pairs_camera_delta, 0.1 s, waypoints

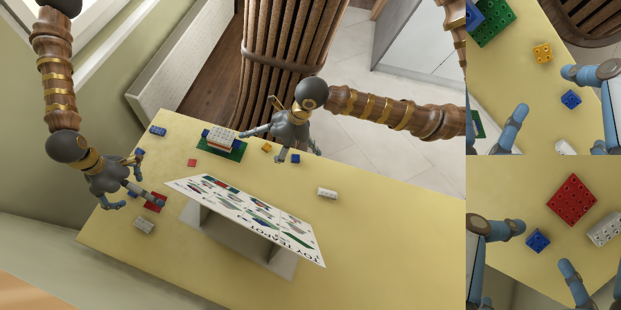R -359 123 772, 14 51 85, -41 81 -41, 75, tips 0 -47 179, 146 0 158, 0 47 178, -146 0 158. L 169 -33 810, -11 44 89, 19 -87 45, 75, tips 0 47 179, 143 0 161, 0 -47 179, -143 0 160. Base. Camera 1493, 0 -46 -89

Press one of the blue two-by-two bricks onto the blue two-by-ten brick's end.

R: position x=+1 y=+0 z=+1 rotation rx=+0.4 ry=-0.1 rz=+0.1 grip=+1 thumb thumb_x=+0 thumb_y=+0 thumb_z=-1 index index_x=-1 index_y=+0 index_z=+1 middle middle_x=+0 middle_y=+0 middle_z=-1 ring ring_x=+0 ring_y=+0 ring_z=+1 | L: position x=+49 y=+15 z=+17 rotation rx=+0.4 ry=+0.1 rz=-0.4 grip=-1 thumb thumb_x=+0 thumb_y=-1 thumb_z=+0 index index_x=+4 index_y=+0 index_z=-4 middle middle_x=+0 middle_y=+0 middle_z=+0 ring ring_x=-2 ring_y=+0 ring_z=-2 | base forward=+1 left=+0 turn_left=+0.0
